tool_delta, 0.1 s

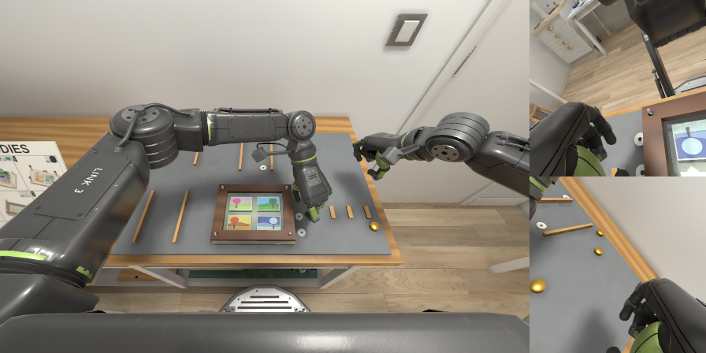R 269 434 343, 0 100 -1, -35 1 94, 19, tips 16 23 107, 17 71 107, 6 43 74, -10 40 66, -21 39 60. L 101 493 250, 0 100 -1, -42 1 91, 19, tips 17 -23 107, 17 -70 108, 6 -44 74, -10 -40 66, -21 -39 59. Base. Head 0 54. Camera 570, 0 81 59, 100 0 0

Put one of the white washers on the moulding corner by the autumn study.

R500500500500500500501t500500500i500500501m500500500r500500500l500500500 L498500512499500519499t500500500i500501500m500500500r500500500l500501499 B500500500 E501500
